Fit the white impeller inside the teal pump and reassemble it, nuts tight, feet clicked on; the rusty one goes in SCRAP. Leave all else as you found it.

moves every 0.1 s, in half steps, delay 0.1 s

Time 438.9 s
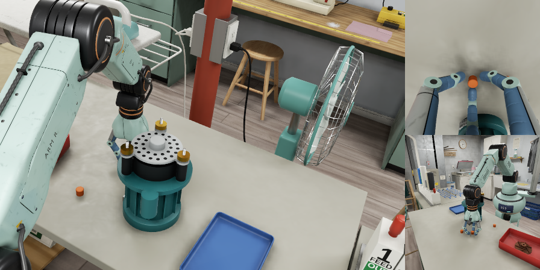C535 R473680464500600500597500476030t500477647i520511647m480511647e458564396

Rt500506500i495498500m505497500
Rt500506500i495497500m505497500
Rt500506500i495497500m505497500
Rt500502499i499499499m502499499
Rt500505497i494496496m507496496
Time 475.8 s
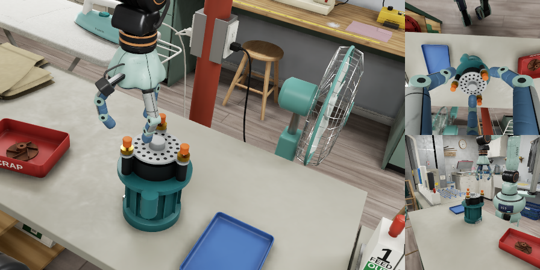C535 R482606402500600500443500582070t500457647i537521647m463522647e444517328

done
